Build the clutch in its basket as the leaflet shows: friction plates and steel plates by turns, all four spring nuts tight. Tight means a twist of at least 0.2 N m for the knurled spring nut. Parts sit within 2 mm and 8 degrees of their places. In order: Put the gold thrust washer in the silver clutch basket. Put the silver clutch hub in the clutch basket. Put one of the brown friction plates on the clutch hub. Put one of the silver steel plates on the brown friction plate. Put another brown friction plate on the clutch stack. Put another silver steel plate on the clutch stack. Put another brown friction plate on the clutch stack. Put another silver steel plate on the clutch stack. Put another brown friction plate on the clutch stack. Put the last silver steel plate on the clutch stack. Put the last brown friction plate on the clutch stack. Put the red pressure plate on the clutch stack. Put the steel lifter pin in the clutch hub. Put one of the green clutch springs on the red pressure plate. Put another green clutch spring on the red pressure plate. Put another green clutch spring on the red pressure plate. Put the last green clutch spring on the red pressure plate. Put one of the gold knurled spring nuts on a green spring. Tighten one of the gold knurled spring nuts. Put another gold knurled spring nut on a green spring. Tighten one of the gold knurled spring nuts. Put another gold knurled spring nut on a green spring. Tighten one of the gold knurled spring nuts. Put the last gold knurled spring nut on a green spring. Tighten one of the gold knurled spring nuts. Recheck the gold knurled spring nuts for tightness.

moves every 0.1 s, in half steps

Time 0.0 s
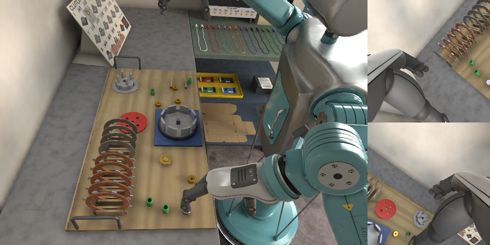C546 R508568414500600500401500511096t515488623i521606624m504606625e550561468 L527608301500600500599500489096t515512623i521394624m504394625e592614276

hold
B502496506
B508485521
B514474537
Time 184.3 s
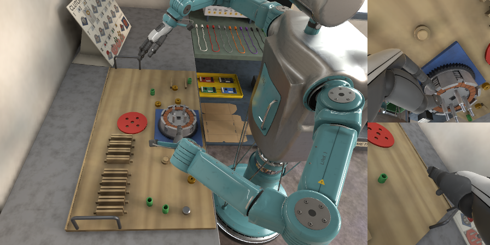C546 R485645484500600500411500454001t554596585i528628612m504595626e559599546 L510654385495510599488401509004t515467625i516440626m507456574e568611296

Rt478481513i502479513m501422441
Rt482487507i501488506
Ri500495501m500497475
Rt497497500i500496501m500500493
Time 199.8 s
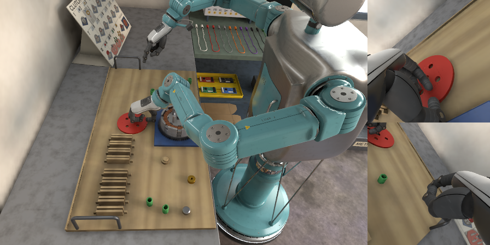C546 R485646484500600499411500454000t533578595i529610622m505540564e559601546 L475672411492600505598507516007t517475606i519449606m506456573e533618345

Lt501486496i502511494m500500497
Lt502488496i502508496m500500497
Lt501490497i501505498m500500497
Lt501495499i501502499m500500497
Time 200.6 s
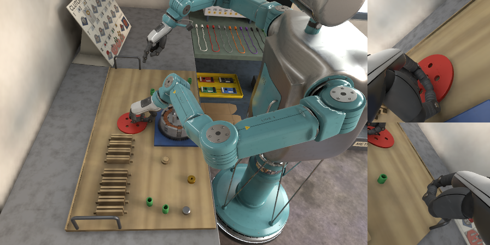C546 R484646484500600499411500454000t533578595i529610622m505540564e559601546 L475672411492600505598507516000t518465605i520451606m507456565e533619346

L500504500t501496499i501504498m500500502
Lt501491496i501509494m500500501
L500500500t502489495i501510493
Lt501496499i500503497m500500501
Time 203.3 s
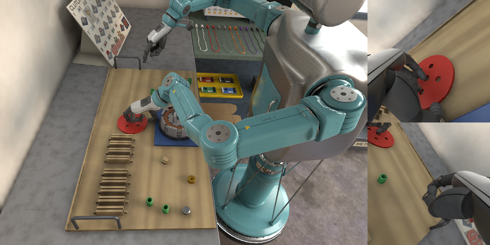C546 R484646484500600499411500454000t533578595i529610622m505540564e559601546 L475671411492600505598507516031t517485607i516421609m507456574e533618345

L498478501498498501500t500500499
L500472500t499500500
L501482502
L498494501
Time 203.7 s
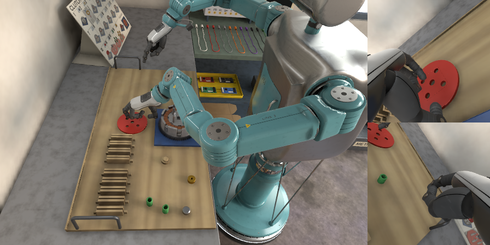C546 R484646484500600499411500454000t533578595i529610622m505540564e559601546 L475667411492600504598507517031t516485607i516421609m507456574e532616346

hold
hold
hold
L502508499
L502518499
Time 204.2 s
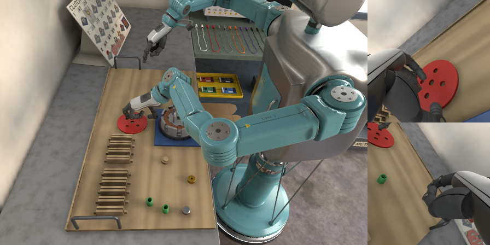C546 R484646484500600499411500454000t533578595i529610622m505540564e559601546 L475668411492600504598507517031t516485607i516421609m507456574e532617346

L502526499
L500528500
L500520500
L501512502
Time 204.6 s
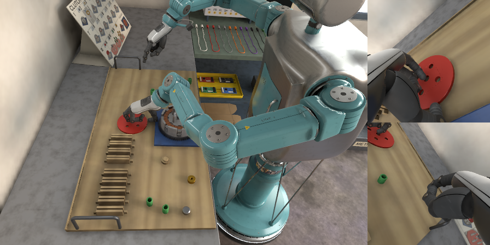C546 R485646484500600499411500454000t533578595i529610622m505540564e559600546 L475672411492600504598507517031t516485607i516421609m507456574e533619346

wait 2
Lt500500501
L502508499
L502506499
hold
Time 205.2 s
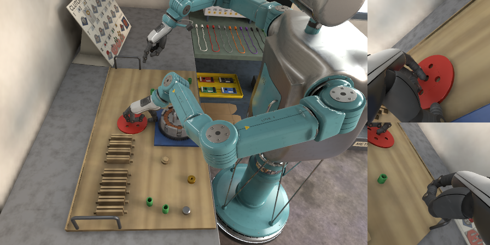C546 R484646484500600499411500454000t533578595i529610622m505540564e559601546 L475672411493600504598506517031t516485608i516421609m507456574e533619346

L502504499t501497499i501503499
Lt501495498i501505499
hold
Lt500496499i500505500
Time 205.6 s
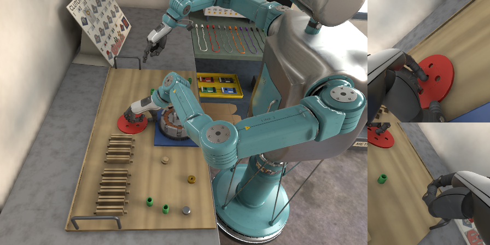C546 R485646484500600499411500454000t533578595i529610622m505540564e559601546 L475672411493600504598507517026t516482607i517426608m507456574e533619346

Lt500495500i500505500
Li500505500
Li501505500
Lt501495499i501505500
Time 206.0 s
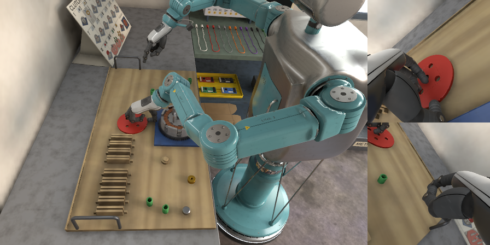C546 R485646484500600499411500454000t533578595i529610622m505540564e559601546 L475672411493600504598507517021t516481607i517432608m507456574e533619346

L499504498i501505500
Lt500501499i500505500
Li500505500
L500504500i500505500
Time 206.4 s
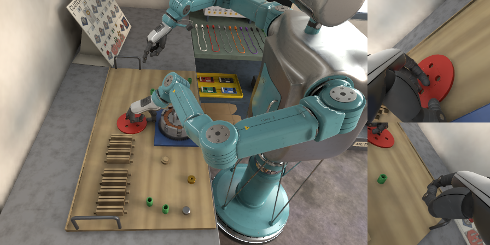C546 R484646484500600499411500454000t533578595i529610622m505540564e559601546 L475672411492600504598507517017t517480606i518438608m507456574e533619346

Li501505500
Li501505500
Lt500502501i501505500
Li500505500
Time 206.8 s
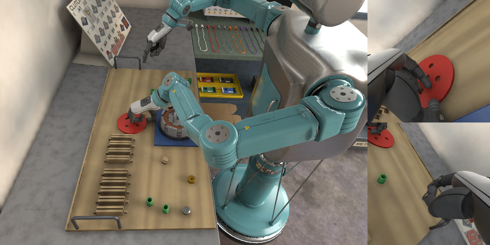C546 R484646484500600499411500454000t533578595i529610622m505540564e559601546 L475672411492600504598507517014t517480606i519444608m507456574e533619346

Li500505500
L503504500498502501500t499500500i500501499
Lt500494499i501505497m500500499
Lt500489497i502509494m500500497
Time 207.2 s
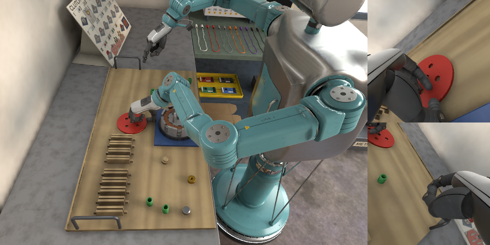C546 R485646484500600499411500454000t533578595i529610622m505540564e559601546 L475672411492600504598507516009t517477606i519449606m507456573e533619346

Lt501485496i503512493
Lt501487496i502511494m500500497
Lt502488497i501506498m500500497
Lt501493498i500502499m500500497
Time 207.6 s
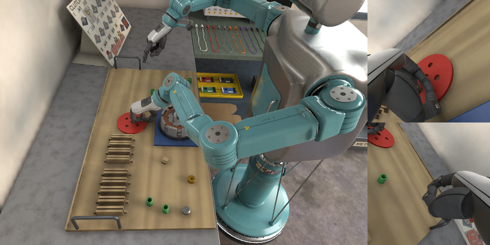C546 R484646484500600499411500454000t533578595i529610622m505540564e559601546 L475672411492600503598508516000t518465604i520455605m507456569e533619346

L500502500t500498500i500499500m500500497
L498504501t500503501i499496502m500500497
L498506501m500500497
Lm500499498
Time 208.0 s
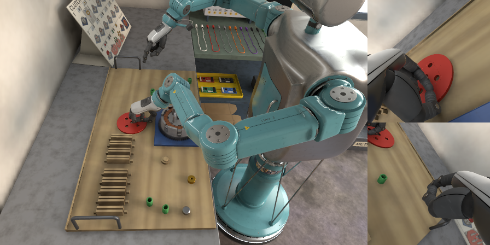C546 R485646484500600499411500454000t533578595i529610622m505540564e559601546 L475673411492600503598508516000t517466604i520451607m507456565e533619346

Lt501497499i501503497m500500501
Lt502491497i502508494m500500501
Lt502489496i502510493m500500499
L500500500t501491497
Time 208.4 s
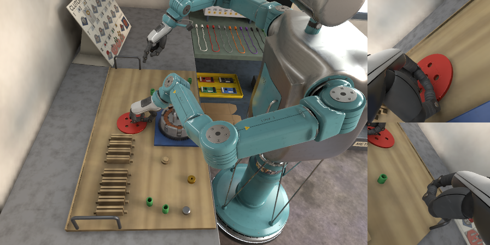C546 R485646484500600499411500454000t533578595i529610622m505540564e559601546 L475673411492600503598508516000t518463604i520453605m507456565e533619346

Lt501497500i500500499m500500501
Lt499510503i497482503m500502504
Lt498519504i496472503m499501507
Lt497520504m499500504
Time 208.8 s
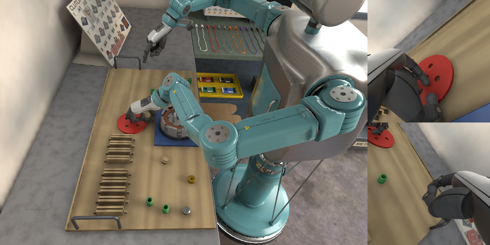C546 R484646484500600499411500454000t533578595i529610622m505540564e559601546 L475672411491600504598508516007t517470606i518437608m507457569e533619346

Lt497517502i498484500m500499506
Lt497514501
Lt498514500
Lt500512500
